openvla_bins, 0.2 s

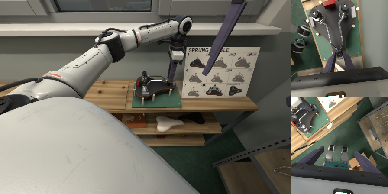R 194 -31 188, 0 69 73, 75 48 -46, 128. L 148 -115 582, 0 69 72, 4 -72 69, 30. Base. Camera 468, 0 -69 -73

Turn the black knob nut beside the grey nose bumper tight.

128 128 128 128 128 128 255 128 128 128 130 129 129 0 128 128 128
